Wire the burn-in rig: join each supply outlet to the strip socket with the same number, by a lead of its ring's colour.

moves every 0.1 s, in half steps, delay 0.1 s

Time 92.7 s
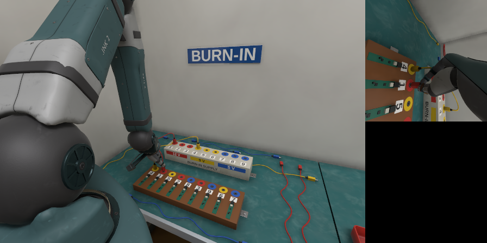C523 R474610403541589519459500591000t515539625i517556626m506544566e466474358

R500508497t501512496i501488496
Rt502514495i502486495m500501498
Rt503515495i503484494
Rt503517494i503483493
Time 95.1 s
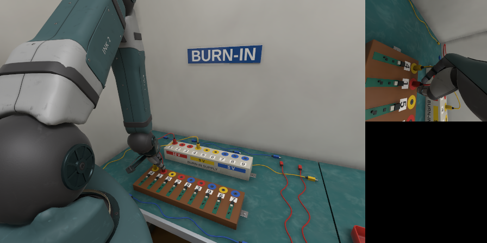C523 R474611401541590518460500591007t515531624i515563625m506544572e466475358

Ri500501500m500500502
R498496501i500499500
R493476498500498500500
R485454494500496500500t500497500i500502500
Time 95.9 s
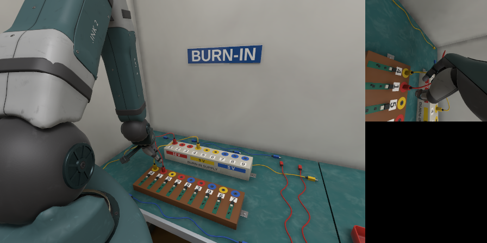C523 R470596399540590519457500590014t515526624i516567625m506544575e462459342

R501390502497516515500
R506394501500524520500
R520416502503530520500
R532440503508532519500
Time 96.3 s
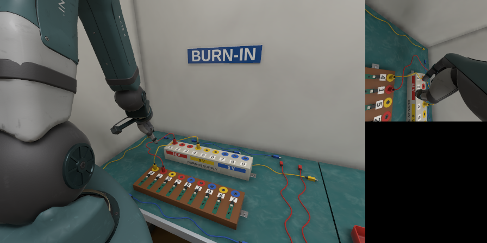C523 R470574399532594514469496595014t515526624i515567625m506544575e461448320

R541468504507528515500
R544486504506524511500
R552498502510526510500
R561502503513530510500
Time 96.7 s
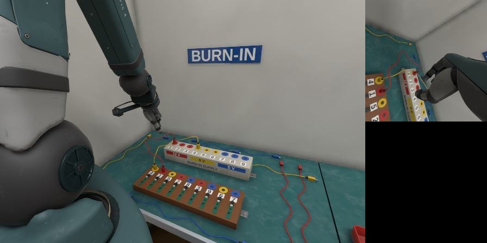C523 R478568400524596513490489599014t515526624i515567625m506544575e463447316

R568508503513532513500
R572512502513532513500
R575514502513534513500
R576516504511534514500
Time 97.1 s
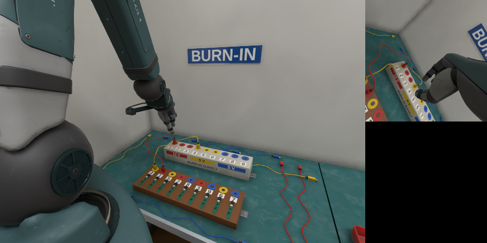C523 R491570401518597517514480597014t515526624i515567625m506544575e468449321

R578518503511534514500
R580518502511534514500
R580516502514534515500
R581518500514534515500
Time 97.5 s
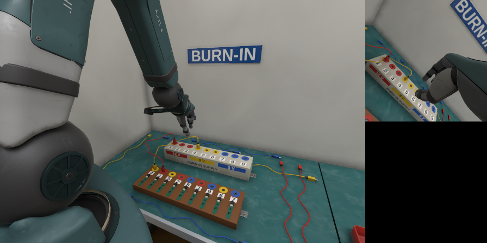C523 R507573402512597521540476588014t515526624i515567625m506544575e475452327

R582518502514532515500
R582518502514532515500
R584520501514532515500
R586520499517532515500
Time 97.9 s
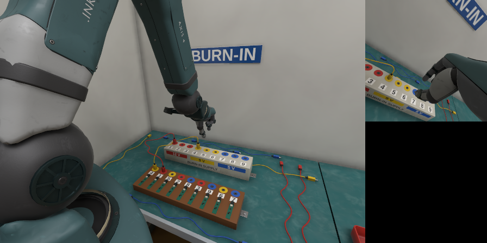C523 R523577403507595529563473573014t515526624i515567625m506544575e484457331

R587520501518532514500
R587520501518532514500
R588520500518530514500
R588520500518530514500
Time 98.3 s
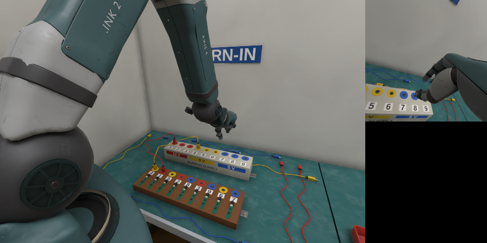C523 R541581405504592540581473553014t515526624i515567625m506544575e494464335

R591522500521530514500
R591522500521530514500
R593524499523530513500
R593522499523528513500
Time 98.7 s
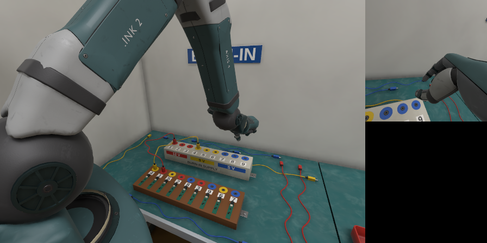C523 R559586406504585552592477530014t515526624i515567625m506544575e504473338

R594524500523528513500
R594524500524528514500
R594528500525528513500
R588534500527526512500
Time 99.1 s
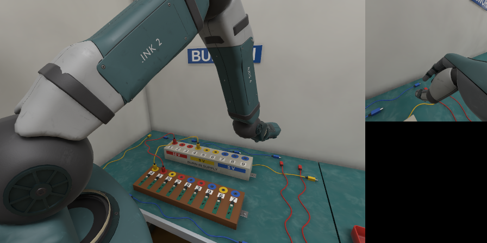C523 R579590407508576565598484507014t515526624i515567625m506544575e514483339

R574554498527524512500
R559572497528522514500
R540590497527520512500
R525598496524516512500
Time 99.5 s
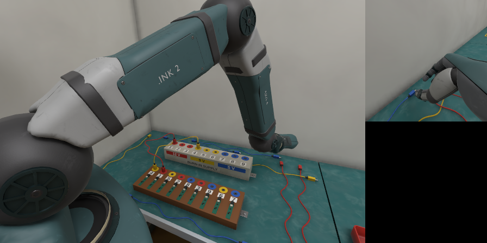C523 R594602408513563577599494488014t515526624i515567625m506544575e523501342

R512584496515510506500
R505560496507504502500
R500530497
R500510497
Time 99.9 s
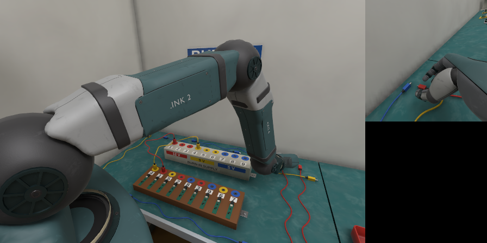C523 R596618408515556582598500481014t515526624i515567625m506544575e525514343

hold
hold
R513508507
R525516513
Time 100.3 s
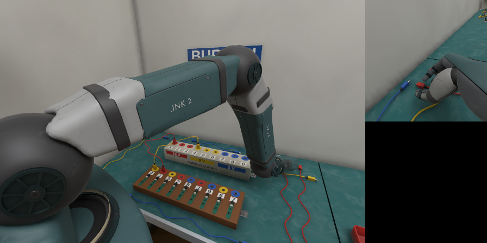C523 R597619408516556582598500481014t515526624i515567625m506544575e526515343

R528522514
R522522508500500500500
R511522504
R503520500
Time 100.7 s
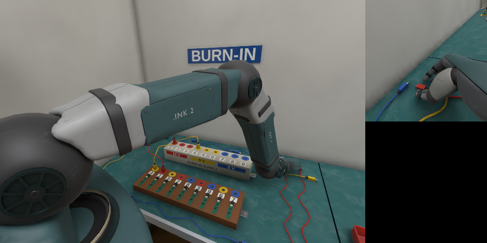C523 R601623411516556581598500481014t515526624i515567625m506544575e527522343

R502512499
hold
R502504499500500500500t499505500i500495500
hold
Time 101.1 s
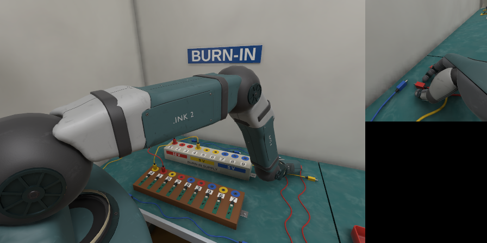C523 R601625411516556581598500481014t516526624i516567626m506544575e527524343

Ri500495500
Rt499505500i500493500
hold
Rt499505500i500492499
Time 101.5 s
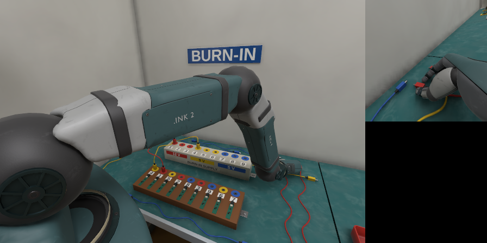C523 R602624410516556581598499481006t516532625i516562627m506544575e527524343

Rt499505500i501491499
Rt499505500i501492499
Rt499503499i501496499
R498504501t499508497i501492497m500500498
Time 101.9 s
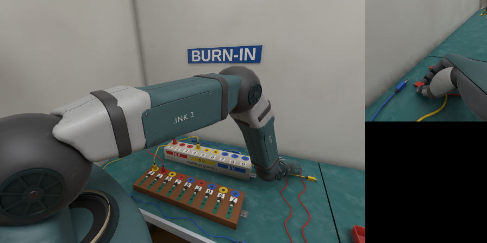C523 R602625410516556581598500481002t517534625i516558627m506544575e527524343

Rt500512496i502487495m500500497
Rt500514495i502485494m500500497
Rt500514495m500500497
R501498502493498501500m500500497
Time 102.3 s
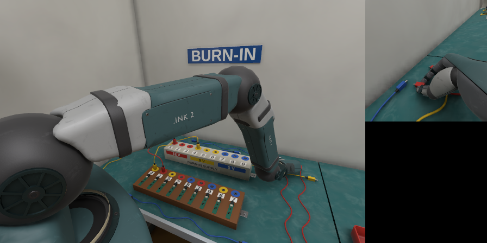C523 R601625411516556581598500481000t516535624i516556626m506544571e527524343

R501492502486494501500m500500497
R501482502478490502500t500512497i502488496m500500497
R500476503471488502500t500508498i501492497m500500497
R501474504470486503500t500507498i501492498m500500497
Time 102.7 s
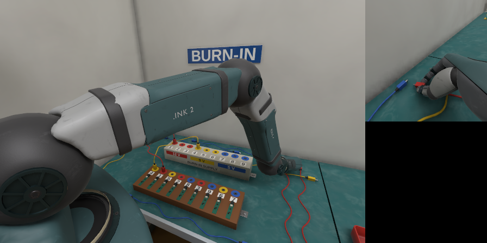C523 R602622411511567573599498487001t516535625i516557626m506544567e526518343

R502474506470484503500i501493498m500500497
R504474505471484502500
R502476503474484502500
R502482503480488503500t501507498
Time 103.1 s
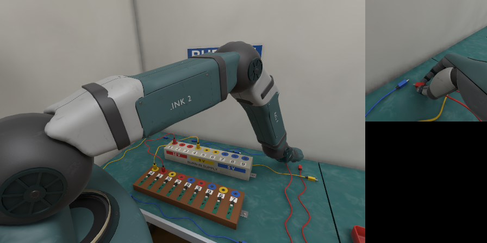C523 R602618411502581558600499499001t515535624i516557626m507544565e525511343

R501488502487492503500
R500494500493496501500
R500498500497498500500
hold
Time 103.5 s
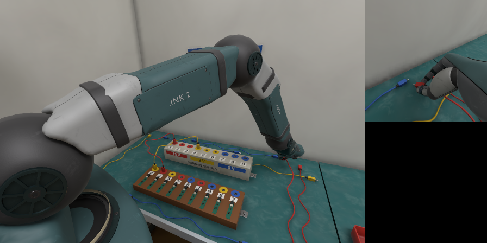C523 R602616411499585553600500503001t516535624i516557626m507544564e525510342

hold
hold
R495476496497498500500t501509498i501491497m500500501
R489448493496496498500t501511497i502489496m500501500
R481416489495494496500t501512496i502487495m500501499
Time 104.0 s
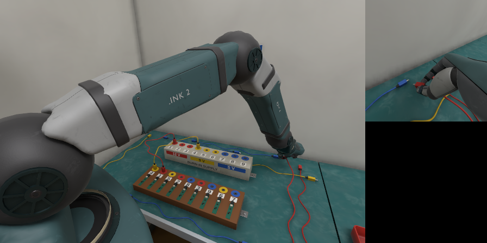C523 R601611410498585552600499504001t516535625i516557626m507544565e524505342

R477398487494492495500t502511496i502489496
R475388487491490495500t502512496i502488496m500500499
R473388485491490495500t502515495i503486495m500500499
R473386485491490495500t502517495i503483494
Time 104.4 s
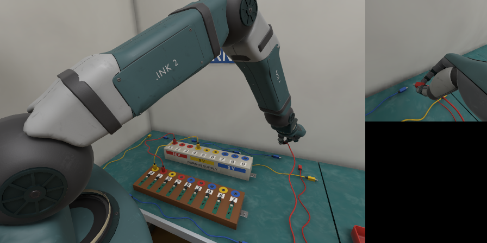C523 R596589407499588547599495511001t516535624i516557626m507545564e517485337

R473386485491490495500t502519493i503481492
R475386487491490495500t502520493i503479491
R475386487490490497500t503522491i504477489
R475386487490490497500i504477490
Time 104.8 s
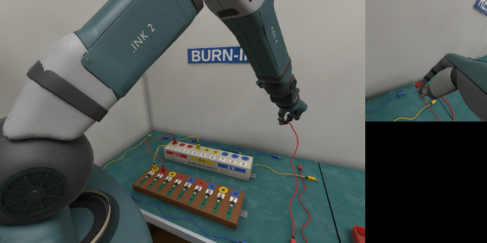C523 R591565403499591542598492519000t516535624i516556626m507545563e507469330

R473386485491490495500
R473388485491490495500
R475388487491490495500
R473388488491488495500
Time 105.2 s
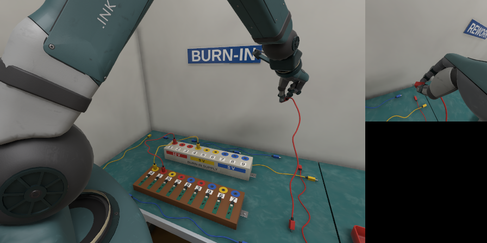C523 R585541400500593536596490526000t516536624i518557626m507545563e496458322

R471388489491488495500t502518493i502479491
R465388494491486495500t502516494i501481492m500500499
R457392500491484495500t502514496i502484494
R445400510491482495500t502517494i503482493
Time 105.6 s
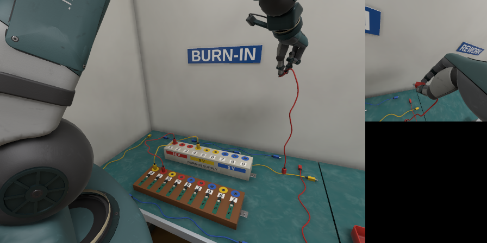C523 R578518398501596530592488537000t516535624i516557626m507545562e486451315

R435406520489478493500t502510497i502489496
R423420532489474493500
R415432541491470492500t502513496i502487495
R408450551491468492500t502515495i503484494
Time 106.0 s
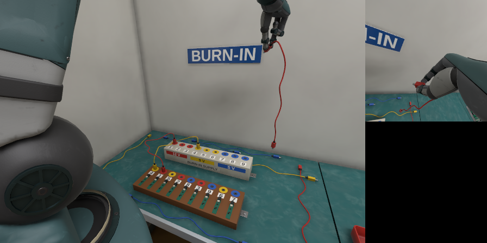C523 R563501403502597523583486554001t517535624i516557626m507545562e477447311

R404464559491468492500t501517494i503482493
R402478566492468493500t502519493i504480492
R401490569492468493500t502521492i504478491
R400496570494466492500t502522491i501477489
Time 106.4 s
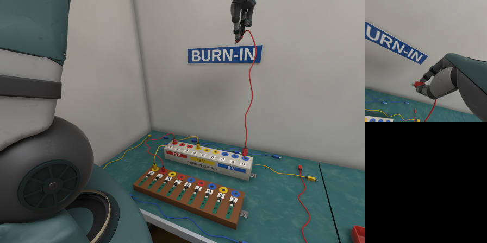C523 R543495415503598518567485573000t515536624i523555626m507545562e472447312

R400498570494468492500t505522491i498477489
R400500570495468494500i501477489
R398502571495468494500
R398500571497468492500i504479490
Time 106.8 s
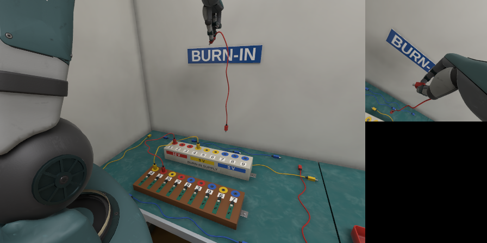C523 R523495429505599514547485587000t516535624i517556626m507545562e470448316

R398500571497468492500
R400500570497468492500
R399502568497470492500
R399500568498470491500
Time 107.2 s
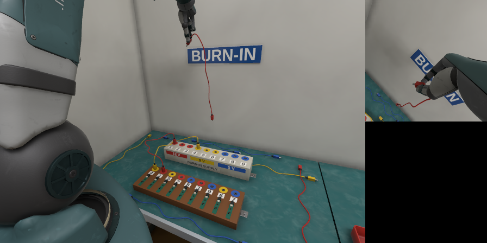C523 R503495444508599512525486596000t517536624i516556626m507545562e468450324

R399500568498470491500
R400500567498470491500
R400500567498472491500
R399500566499472493500
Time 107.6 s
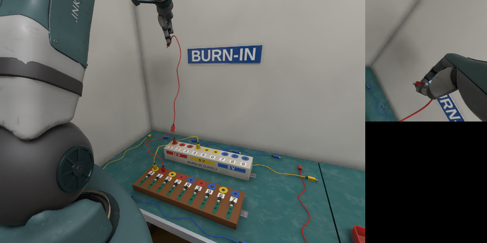C523 R482495458512598513502487599000t518536624i516556626m507545562e465455335

R399502566501472492500
R400504567500474490500
R402510566500474490500
R407530562500474490500
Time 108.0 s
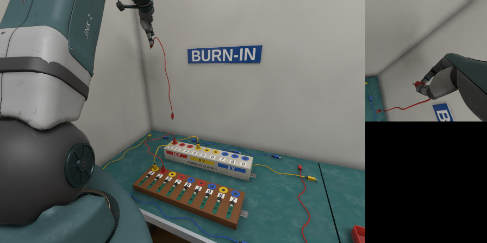C523 R462496472516598515482488598000t518536624i516556626m507545562e460466350

R414550556500476490500
R429572545500478490500
R443590537501480489500
R457602526503482490500t501519493i504480492
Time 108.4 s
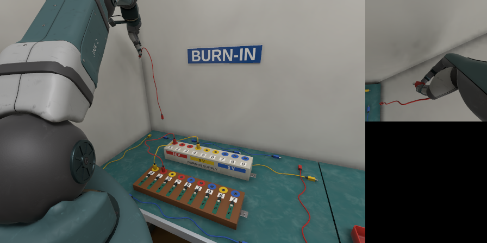C523 R447510483521596517465491593000t518536624i516556626m507545562e454477360

R469610516501486492500t500516494i503483493
R492608499500488490500t501519493i504481492
R514604482501490489500t500512496i502486495
R541584458501494489500t500511497i499487495
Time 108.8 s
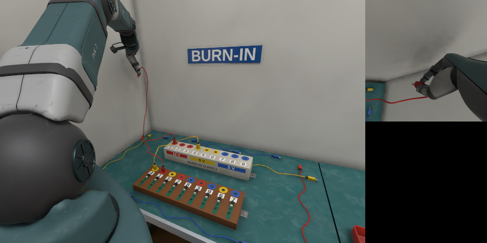C523 R445533483527594520456494589000t516536624i522557626m507545562e453477360

R563562438500498490500t503510497i497486495
R576550431500502490500i501488496
R579548429498502491500t503513496i502487496
R579548429498502491500t501511496i501489496
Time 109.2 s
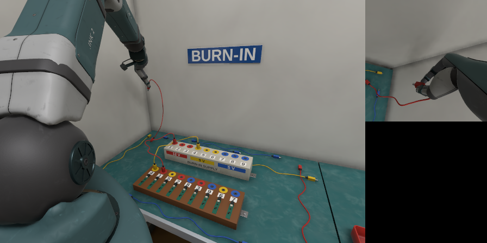C523 R460545470534592521455496589001t517535624i516557626m507545562e458467352

R582546429498504491500t501511497
R582546429498504491500
R582548429497504490500
R583548431497504490500
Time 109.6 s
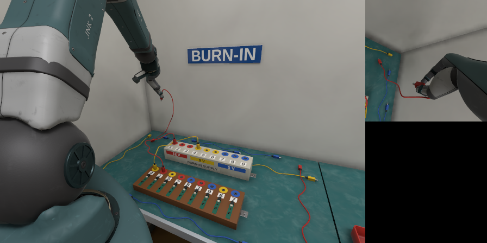C523 R476555455540589519457500591001t517535625i516556626m507545562e463461345

R580550433495506491500
R570564440497506492500
R558582450498504494500
R540598469499502496500i502489496
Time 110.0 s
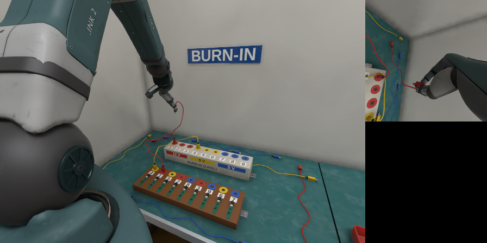C523 R491569442546587516461504592001t517535625i516557626m507545562e468461344

R520606487
R509608495
R503602498500500500500
R500582500t500512496i502488496
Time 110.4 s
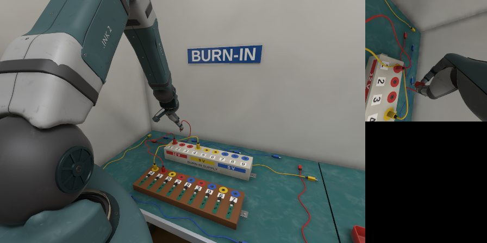C523 R493591440547587515462505592001t517535625i516557626m507545562e472472355

R499558498t500511496i501489496
R499530498
Rt501511497i502489496
hold
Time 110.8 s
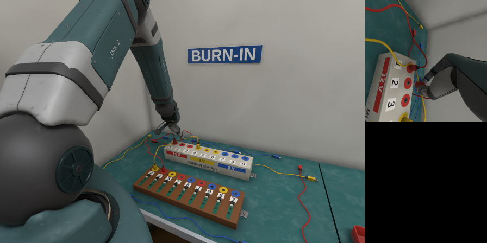C523 R493599440547587516462504592001t517535624i516557626m507545562e473477359

hold
hold
R500506500508498497500
R499514498515496493500
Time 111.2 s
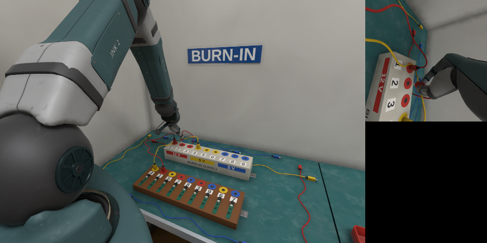C523 R493599440548586518461503592001t517535625i516557626m507545562e473477359

R499520498514496495500
R500522500
R502518499
R502512499500500500500
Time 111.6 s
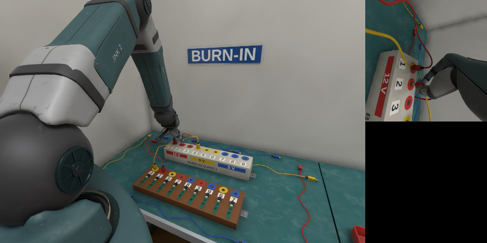C523 R493604440550584523460499592001t517535625i516557626m507545562e473481362

R502510499
R499510498
R499508498t501513496i502487495
Rt502515495i503484494
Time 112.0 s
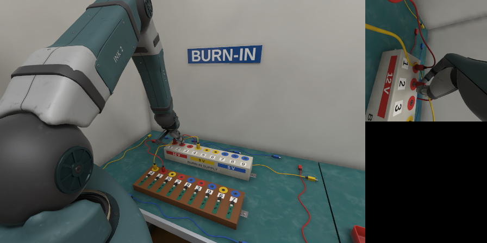C523 R493605440550583523460498592001t516535625i516557626m507545562e473482362

Rt502518494i503482493
Rt502520493i503480492
R502506499t503525490i505476489
R502508499t503526488i505473487
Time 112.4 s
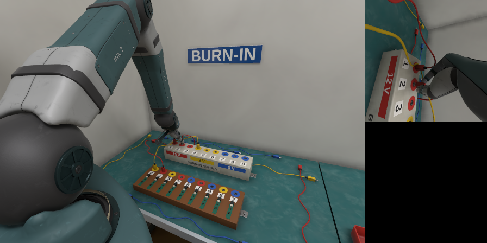C523 R493605440550583524460498592000t516536624i516557626m507545562e473482362

R503512500
Rt504526489
hold
hold
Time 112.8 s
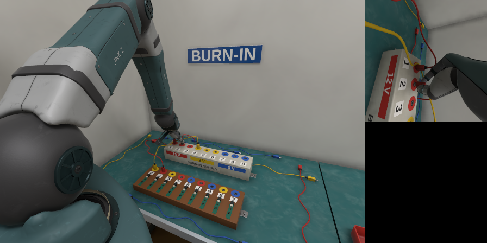C523 R493605441550583524460498592000t515536624i517557626m507545562e473482363

R500506497t503519493i503479491
R500502497t501507498i501492498
Rt500499500i499501500
R502502499t500497500i498503500
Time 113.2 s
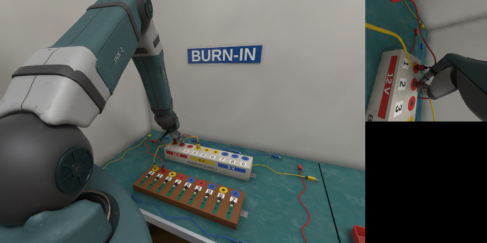C523 R493605440550583523460498592001t515535624i517558627m507545562e473482362

R503494500496504505500t500495500i499504499
R502484503495508509500t500494500i499505499m500499505
R502480503493508511500t500497500m500499504
R501482502495508509500i499502500m500499507
